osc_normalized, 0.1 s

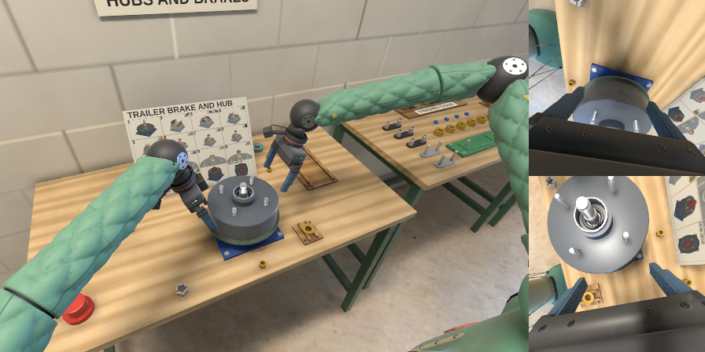R 703 124 165, -1 35 -94, 100 2 0, 110. L 651 364 151, 4 -32 -95, 99 12 0, 109. Base. Camera 99 456 757, 68 -33 -66, -39 -92 6

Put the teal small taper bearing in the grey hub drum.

[0.134, -0.026, 0.070, -0.011, 0.001, -0.075, -0.27, -0.100, 0.084, -0.058, 0.061, 0.010, 0.092, -0.26, 0.000, 0.000, -0.001]
